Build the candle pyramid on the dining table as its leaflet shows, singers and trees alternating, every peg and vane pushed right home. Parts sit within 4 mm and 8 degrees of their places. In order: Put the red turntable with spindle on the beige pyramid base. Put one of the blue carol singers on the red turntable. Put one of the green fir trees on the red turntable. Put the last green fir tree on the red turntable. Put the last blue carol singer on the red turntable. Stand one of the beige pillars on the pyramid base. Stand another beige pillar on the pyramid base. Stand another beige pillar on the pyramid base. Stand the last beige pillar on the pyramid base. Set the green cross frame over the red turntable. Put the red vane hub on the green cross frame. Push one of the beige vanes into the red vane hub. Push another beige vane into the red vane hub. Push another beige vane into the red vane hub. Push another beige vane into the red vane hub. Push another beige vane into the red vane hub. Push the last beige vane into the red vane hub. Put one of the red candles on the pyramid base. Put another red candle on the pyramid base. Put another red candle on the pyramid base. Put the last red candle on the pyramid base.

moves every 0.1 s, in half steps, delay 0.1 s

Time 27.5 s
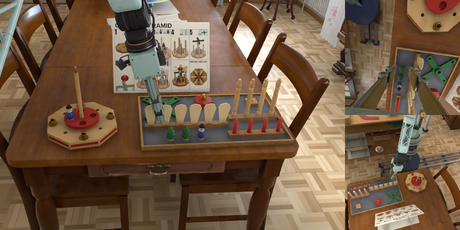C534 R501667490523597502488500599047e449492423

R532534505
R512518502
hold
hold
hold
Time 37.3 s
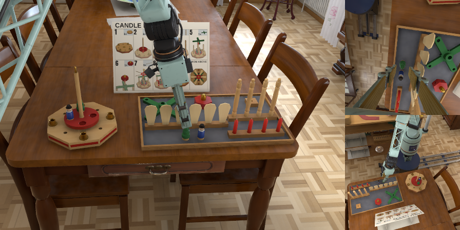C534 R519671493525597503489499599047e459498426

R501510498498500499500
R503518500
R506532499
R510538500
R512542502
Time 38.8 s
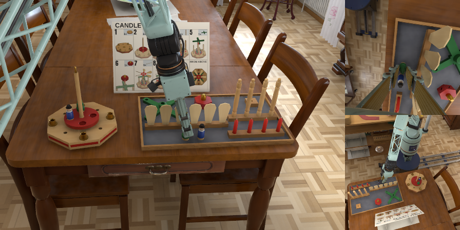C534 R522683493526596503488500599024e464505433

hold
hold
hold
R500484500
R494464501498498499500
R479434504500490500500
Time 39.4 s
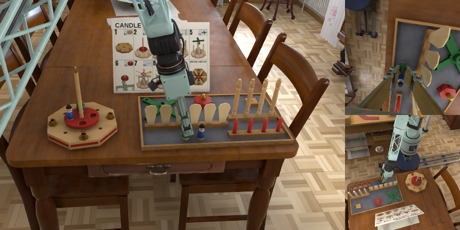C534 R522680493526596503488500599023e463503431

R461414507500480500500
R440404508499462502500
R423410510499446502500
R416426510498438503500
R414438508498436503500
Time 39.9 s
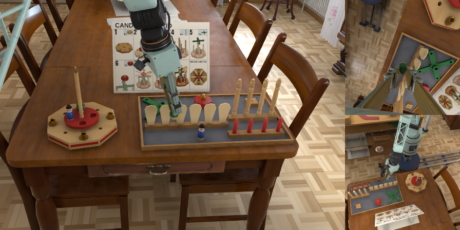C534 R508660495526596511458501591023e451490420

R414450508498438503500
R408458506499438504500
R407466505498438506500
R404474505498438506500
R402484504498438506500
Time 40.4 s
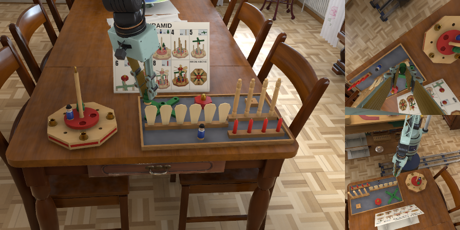C534 R483647496516596522414503550023e436478405

R401492503499438504500
R401502503499438504500
R398510503498438506500
R399520504498436506500
R401530503498436506500
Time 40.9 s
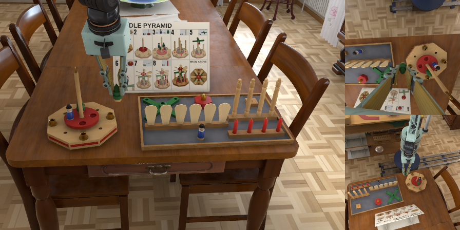C534 R460647496504597525400503503023e430476403

R402544504499436507500
R400560507499438507500
R407572508498446506500
R425578507499464504500
R449570506502480504500
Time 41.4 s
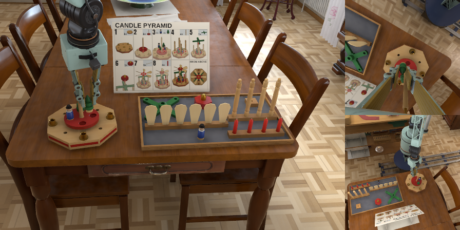C534 R435661497490597521412501453023e426480413

R473552504502492504500
R489528501
R497514500
hold
hold
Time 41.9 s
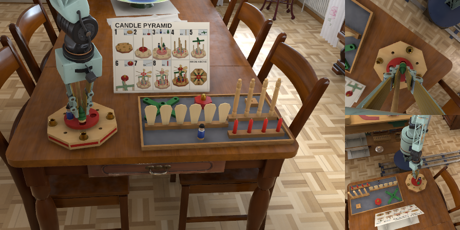C534 R430670498487597521414500448023e426486423

R500504497502500501500
R500508497
R500514497503500502500
R500518500502500501500
R502516501
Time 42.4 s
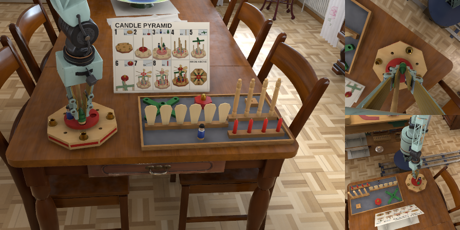C534 R430673497486596523414500448023e428487424

R500510500
R501504498
hold
R500502500
hold
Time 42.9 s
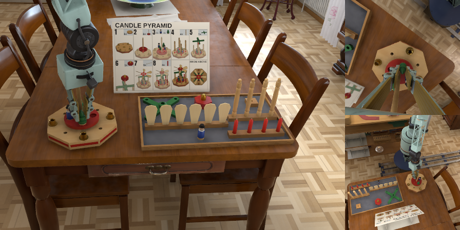C534 R430674497486596523414500448023e428488425

hold
R500500500
hold
hold
hold
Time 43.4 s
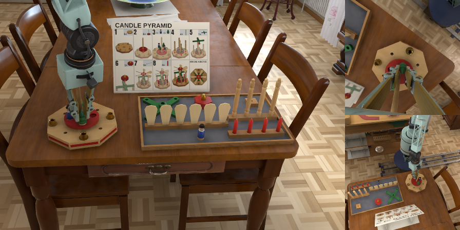C534 R430674497486596522414500448023e428488425

R500500500500500500518
hold
hold
hold
hold
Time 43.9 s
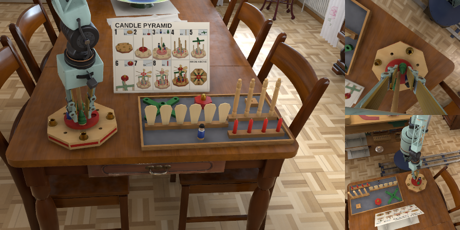C534 R430674497486596522414500448041e428488425

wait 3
R501484496
R503466492
R508444486
R520436485
R551436481
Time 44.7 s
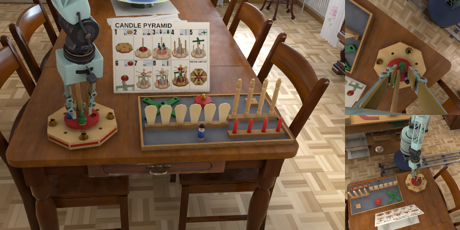C534 R431666496486596523414500448041e427482416

R584446485498498499504
R612464487
R631476486497496500500
R643490491500496500500
R646498490498496499500
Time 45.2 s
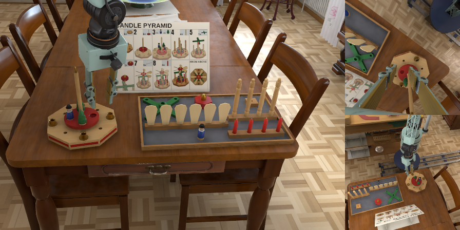C534 R457655492485596522416499446045e440480408

R643502491500496497500
R644506492498496496500
R644510492
R645514495498498496500
R643518496501496496500
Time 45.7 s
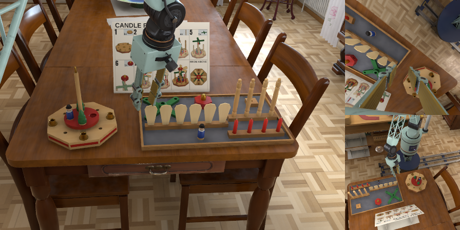C534 R493655490483596521418498443045e461488409

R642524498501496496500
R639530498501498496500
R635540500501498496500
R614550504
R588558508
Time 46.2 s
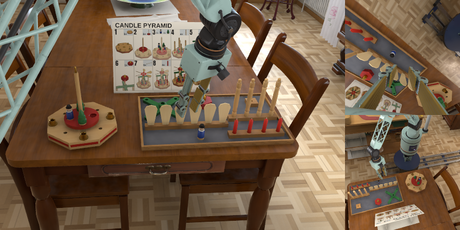C534 R528662490482596521420498440045e484502413

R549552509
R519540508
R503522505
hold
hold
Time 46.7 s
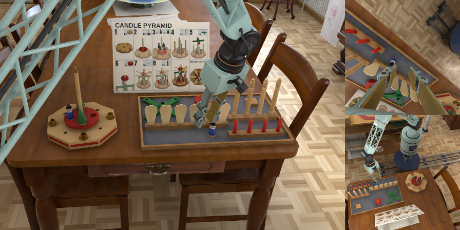C534 R537672492483596521420499440045e490508416

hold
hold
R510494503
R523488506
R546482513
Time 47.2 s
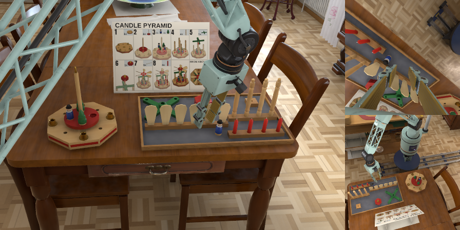C534 R538672492485596521420500440045e489508416

R561480520
R563494524
R550512524
R529522518
R511520512
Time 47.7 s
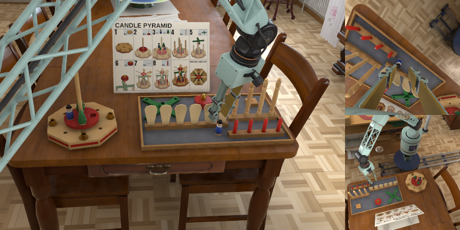C534 R552670498484597520420499440045e497516419

R503512505
R500506503
hold
hold
R503510502498500499500
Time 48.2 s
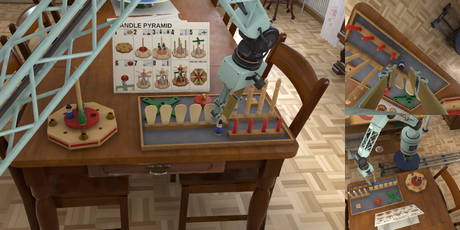C534 R553672499484596521420500440045e497517419

R508520503
R504534508
R498542509
R494542511
R495536506
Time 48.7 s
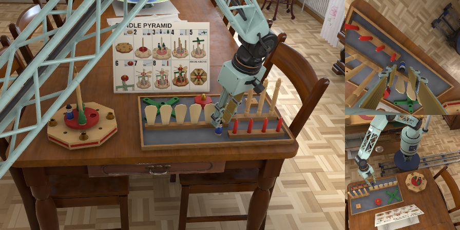C534 R553679501484597520420499440045e499522423

R496526505
R498516503
R499506502
R500502500
hold
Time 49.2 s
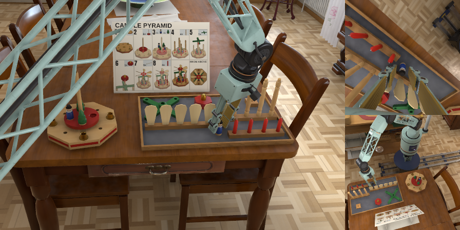C534 R552684502485597520420500440045e500524425

R500500500500500500466
hold
hold
hold
hold
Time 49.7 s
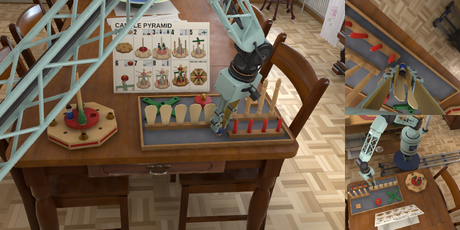C534 R552684502485597520420500440022e500524425

hold
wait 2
R500486500
R496470499
R482452491
R464446484500498500500
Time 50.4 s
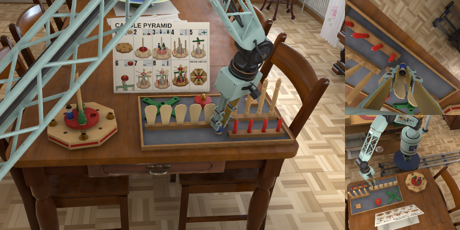C534 R552680501485597521420500440022e498520423

R435444476500494500500
R410446475499488502500
R394456479499482502500
R389462486498478503500
R385468493496476505500
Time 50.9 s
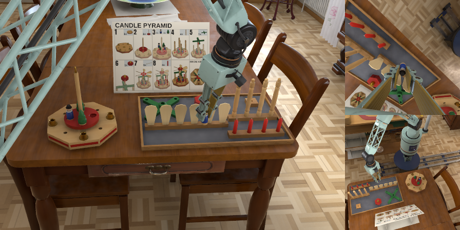C534 R531667496485597521425503434022e482503416

R384472498496474505500
R384476502498474503500
R381480505498474503500
R382482511499474504500
R382486514499474504500
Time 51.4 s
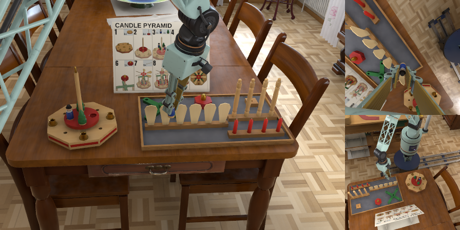C534 R501660495482597516441503419022e465493416

R384490518499474504500
R383494519499474504500
R383498525499474504500
R383502525499474504500
R384508530502476504500
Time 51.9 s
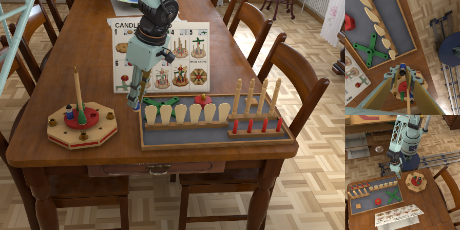C534 R474658499479597512458502409022e452490419

R385514532502478504500
R389522534502482504500
R396532535500486503500
R417540531
R442544525502498504500
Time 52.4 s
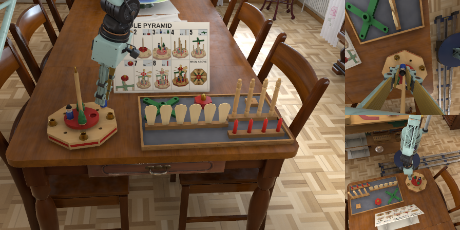C534 R446663506477597507475501403022e438491427

R468540515
R485532509
R495518503
hold
hold
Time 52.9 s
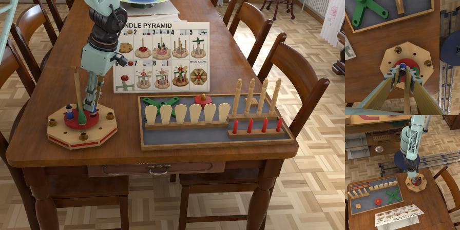C534 R437671509475596508476502403022e436496434

hold
R499504502498500499500
R498508503496500499500
R498514503
R499516502
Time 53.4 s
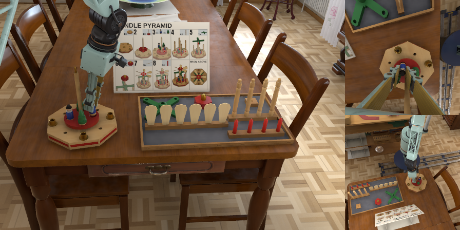C534 R437672510475597507476501403022e436497435

R500514500
R500510500501500498500
hold
hold
hold
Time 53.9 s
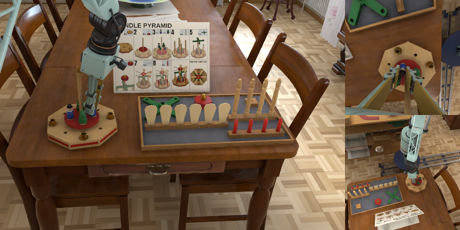C534 R437675510476597506476500403022e436498437

hold
R500500500500500500518
hold
hold
hold
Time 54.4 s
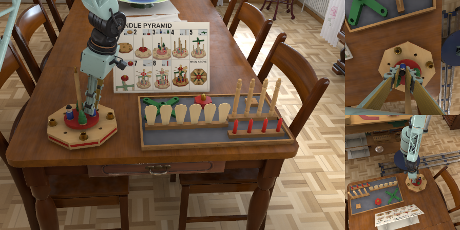C534 R437675510476597506476500403034e436498437

hold
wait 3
R504484498
R510466497
R517444495
R524434496
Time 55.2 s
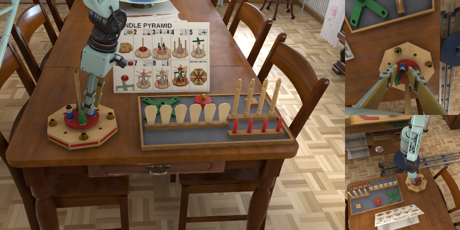C534 R438672510476597507476501403040e436496435

R547430499
R576432504
R605442509498498499500
R621450512497496495500
R631460515496496492500
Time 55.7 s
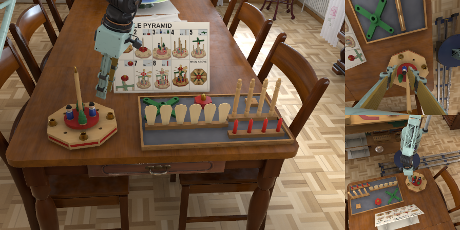C534 R453654510477597507476501403040e441491425

R634464517497498490500
R636466516497498488500
R634468517497496488500
R636472519497496488500
R637472517497496488500
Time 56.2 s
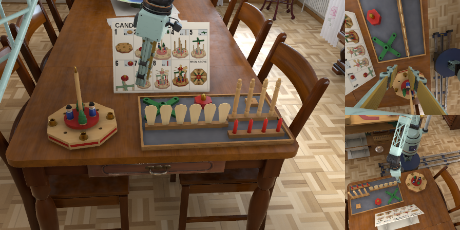C534 R490643515483599504480500402040e457497426

R637474517498496486500
R637478517498498486500
R637478514498498486500
R639482518498496486500
R637484517498496486500
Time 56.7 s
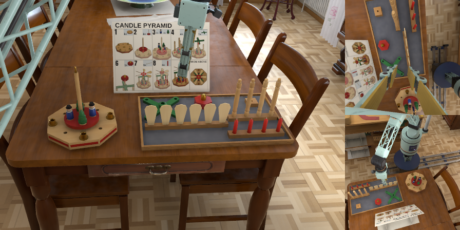C534 R521637519491600502482500402040e468504429

R640490517498498486500
R638498515499498489500
R636508516500498490500
R617526514
R591538511
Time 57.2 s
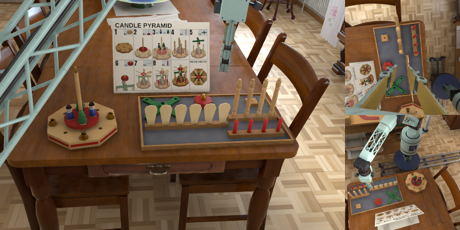C534 R556634524498600499485499401040e486521436

R556542506
R528536504
R508520503
hold
hold
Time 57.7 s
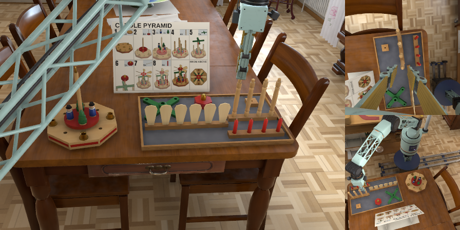C534 R570642526499600500485500401040e494533439

hold
R500512500
R501524498
R501542498
R501552498
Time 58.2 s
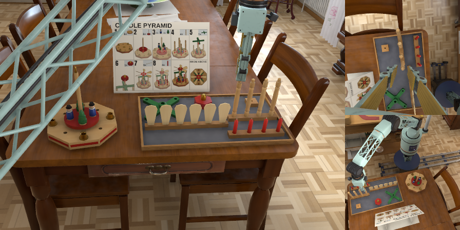C534 R570645526500600500485500401040e494533439

R500554500500500497500
R500546500
R500534500
R501522498
R500510500
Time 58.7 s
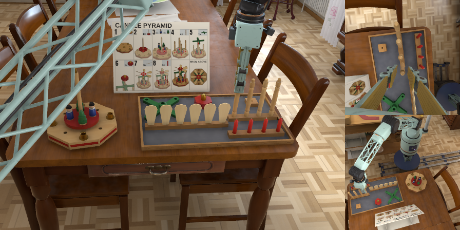C534 R570656526501600500485500401040e495536441

hold
hold
R500500500500500500468
hold
hold
hold
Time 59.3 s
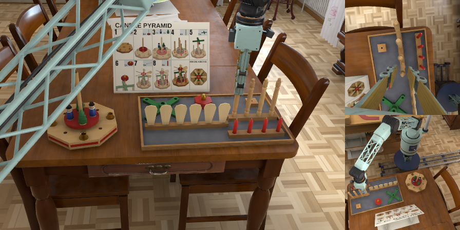C534 R570658526501600500485500401031e495536441

hold
hold
hold
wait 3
R500484500
R498466499
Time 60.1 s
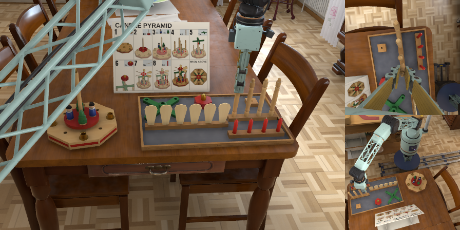C534 R570658526501600500485500401016e495536441

R493446499
R481442498
R447442499
R410446500
R381456505499502502500
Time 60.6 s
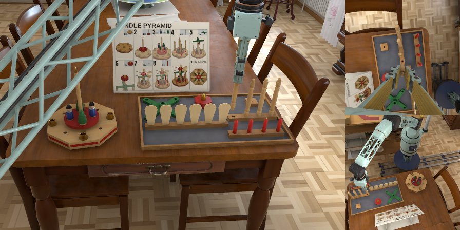C534 R563644525501600501485501401016e487524437

R367468510
R363478511498502503500
R362484513498504503500
R362488513498504503500
R362490516498504503500
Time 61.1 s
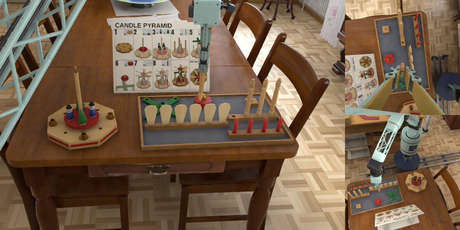C534 R532637527503600501483501401016e469509434

R361490517
R361492517499504504500
R361496515
R361496515499504504500
R359496513499504504500
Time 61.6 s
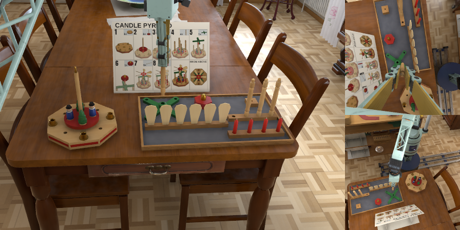C534 R496636530503600500480501402016e449499433

R360496512499504504500
R360498509499504504500
R358502505499504504500
R359502501
R360504496499504504500
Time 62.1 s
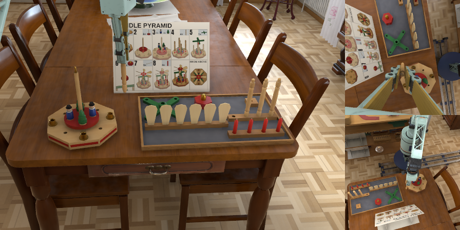C534 R460635532503600500476501403016e431493432

R361508489
R364512481499502504500
R368522470
R377532459499502504500
R402544453
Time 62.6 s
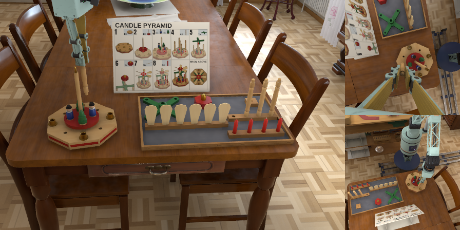C534 R422639526503600500474501403016e410488428

R431552455
R465550470
R486536486
R498520496
hold
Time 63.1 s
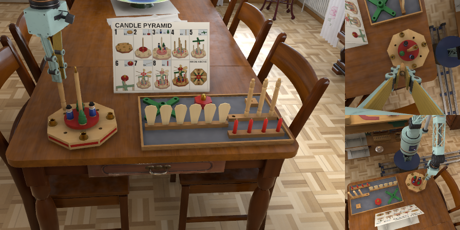C534 R409649518502600500474501403016e406488428

hold
R502498501
hold
hold
R500504500
R501508498503500500500
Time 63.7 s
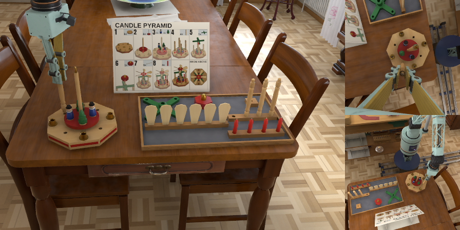C534 R409650518501600499474500404016e407488429

R501514498
R501516498
R500520500
R500518500
R500514500
